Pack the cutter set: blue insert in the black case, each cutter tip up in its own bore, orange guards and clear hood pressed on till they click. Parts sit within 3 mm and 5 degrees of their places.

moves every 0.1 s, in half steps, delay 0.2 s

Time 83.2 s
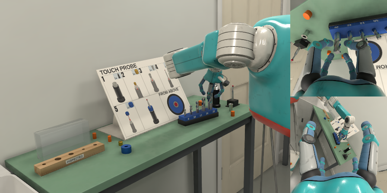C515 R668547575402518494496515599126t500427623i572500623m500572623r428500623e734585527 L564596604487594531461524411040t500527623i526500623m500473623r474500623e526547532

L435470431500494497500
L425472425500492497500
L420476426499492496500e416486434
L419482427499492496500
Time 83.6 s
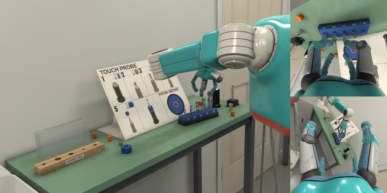C515 R668546575402518494496515599126t500427623i572500623m500572623r428500623e734585527 L553590592487594531465525410040t500527623i526500623m500473623r474500623e512546525

L417484428502492496500
L414488430502492496500
L412488432500492497500
L411492433499492496500
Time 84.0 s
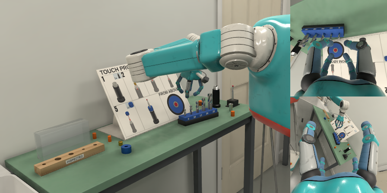C515 R668546575402518494496514599126t500427623i572500623m500572623r428500623e734585527 L535586576488594532471527408040t500527623i526500623m500473623r474500623e495543509

L412494437501492494500
L409498440502490496500
L407500441502490496500
L407502444502492496500
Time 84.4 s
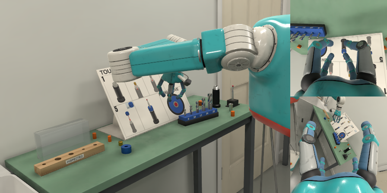C515 R668546575402518494496514599126t500427623i572500623m500572623r428500623e734585527 L516585562490594532478529407040t500527623i526500623m500473623r474500623e482538488

L404506446502492496500
L402510450502492496500e496442424
L400514455502492496500e502442435
L399520460502492496500
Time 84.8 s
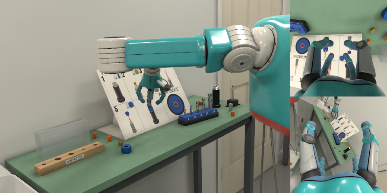C515 R668546575402518494496514599126t500427623i572500623m500572623r428500623e734585527 L496587550491594532485531406040t500527623i526500623m500473623r474500623e478528467

L400528465500492497500
L400536475500492497500
L405548484502492496500
L422562495503494498500
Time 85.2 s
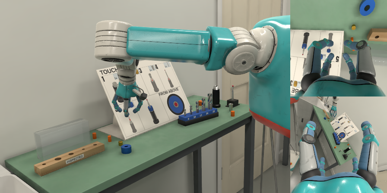C515 R668546575402518494496514599126t500427623i572500623m500572623r428500623e734586528 L474592541491594532492532406040t500527623i526500623m500473623r474500623e478519456

L444570504502496499500
L468562505500496500500
L487544503
L497520500
